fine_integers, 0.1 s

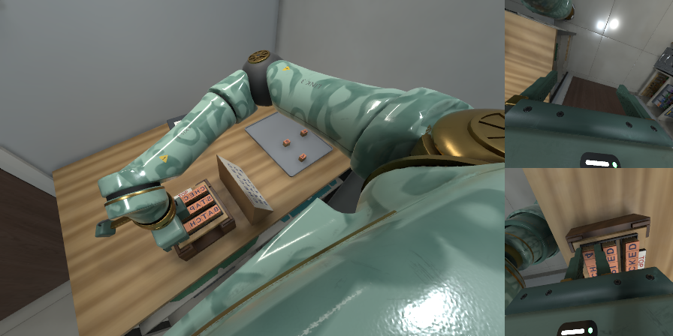R 340 1 95, 0 0 -100, 100 -8 0, 21. L 333 462 348, 0 0 -100, 0 100 0, 110. Base. Head -40 56. Camera 128 -45 559, 43 -36 -83, -65 -76 0
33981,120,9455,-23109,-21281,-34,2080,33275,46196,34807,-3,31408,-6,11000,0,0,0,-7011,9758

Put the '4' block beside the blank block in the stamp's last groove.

33955,-80,8229,-23121,-21280,53,0,33405,46165,34760,-1,31418,-2,11000,-2,-5,-2,-7006,9757
